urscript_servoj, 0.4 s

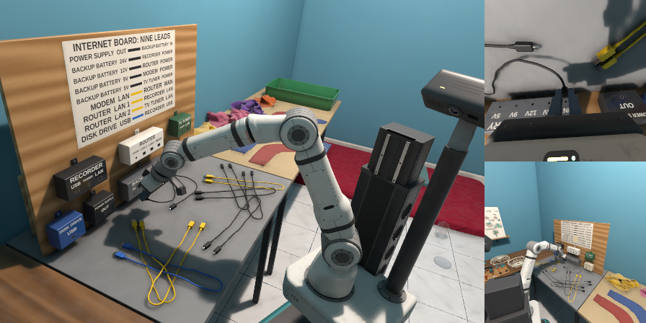R joints 51 23 95 -14 31 24, 453 -520 816, 23 -47 -85, 90 43 1, 11. Torso joints 225. Base. Camera 833 342 1457, -61 -64 -47, -76 64 10
servoj([0.8824, 0.4048, 1.6610, -0.2364, 0.5428, 0.4107])
rq_move(230)
set_torso([0.225])
set_base([0.000, 0.000, 0.0000])

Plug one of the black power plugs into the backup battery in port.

servoj([0.8886, 0.4355, 1.6067, -0.2352, 0.5598, 0.3990])
rq_move(254)
set_base([0.000, 0.000, 0.0002])
